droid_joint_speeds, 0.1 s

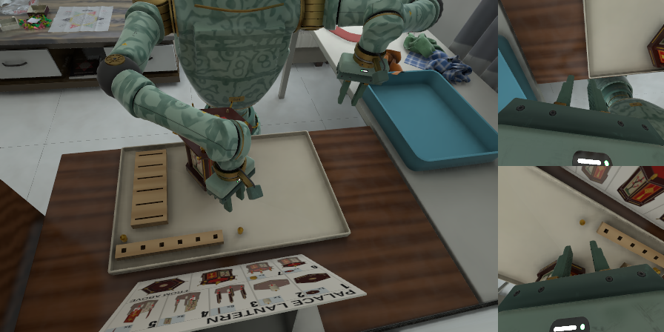R joints 106 18 -92 68 -119 100 -20, 637 -93 132, 8 8 -99, 63 -78 -1, 34. L joints 126 58 -92 120 151 -123 85, 438 255 248, 0 1 -100, -35 -94 -1, 27. Torso joints 215. Base. Camera 954 -164 721, -57 17 -80, 20 98 7

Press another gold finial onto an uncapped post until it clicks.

[-0.41, -0.17, 0.09, -0.40, -0.11, -0.60, 0.11, 0.69, 0.01, 0.00, 0.00, 0.01, 0.00, 0.00, 0.01, 0.76, 0.000, 0.000, 0.000, 0.00]
